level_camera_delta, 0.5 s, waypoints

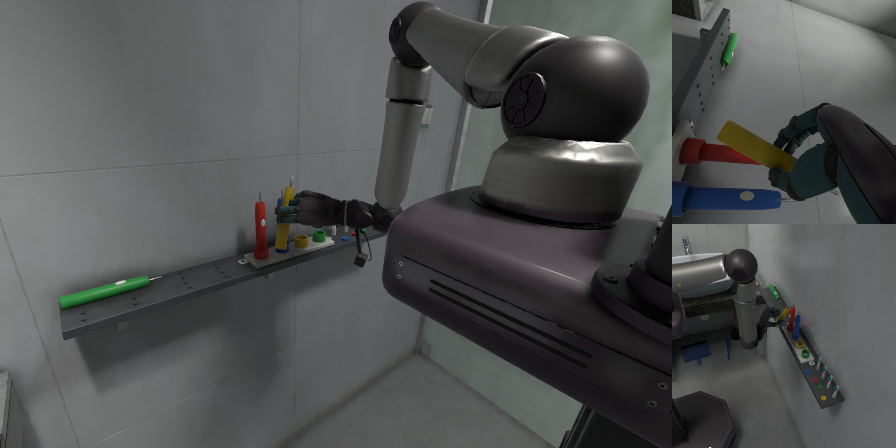R -101 272 721, -69 29 66, -72 -33 -61, 21, tips 15 30 124, 23 65 126, 6 66 125, -10 42 56, -22 42 51. Base. Camera 415, 2 37 93, 100 -6 0

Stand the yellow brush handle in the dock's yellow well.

R527512598538474496485t503523492i498487496m500488495r500500500l500500500 B500500500
